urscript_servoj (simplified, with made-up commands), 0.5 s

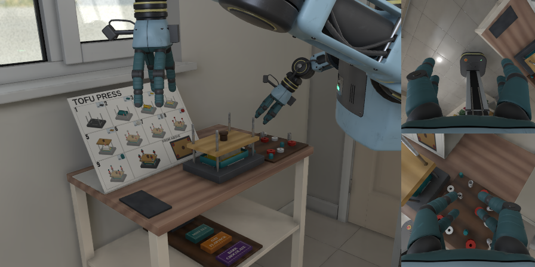R joints 84 143 -109 121 -78 32 -120, 257 -562 121, 62 -5 -78, -9 -100 -1, 34, tips 19 -25 131, 19 25 131, -19 25 131, -19 -25 131. L joints 118 24 -99 80 -65 97 -34, 495 86 347, 0 0 -100, 0 -100 0, 112, tips 19 66 131, 19 -66 131, -19 -66 131, -19 66 131. Torso joints 690. Base. Camera 334 778 489, 11 -95 -31, -99 -10 -3
right: servoj([1.4590, 2.4943, -1.9006, 2.1121, -1.3535, 0.5587, -2.0894])
right: rq_move(177)
right: set_thumb([0.019, -0.025, 0.131])
right: set_index([0.019, 0.025, 0.131])
right: set_middle([-0.019, 0.025, 0.131])
right: set_ring([-0.019, -0.025, 0.131])
left: servoj([2.0674, 0.4135, -1.7343, 1.3933, -1.1317, 1.6939, -0.6015])
left: rq_move(0)
left: set_thumb([0.019, 0.066, 0.131])
left: set_index([0.019, -0.066, 0.131])
left: set_middle([-0.019, -0.066, 0.131])
left: set_ring([-0.019, 0.066, 0.131])
set_torso([0.690])
set_base([0.000, 0.000, 0.0000])

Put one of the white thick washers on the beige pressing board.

right: servoj([1.8149, 2.5231, -2.0718, 1.6625, -0.9954, 0.8529, -2.8928])
right: set_thumb([0.019, -0.026, 0.131])
right: set_ring([-0.019, -0.026, 0.132])
left: servoj([2.0689, 0.4136, -1.7336, 1.3901, -1.1310, 1.6968, -0.6041])
set_torso([0.688])
set_base([0.000, 0.000, -0.0002])
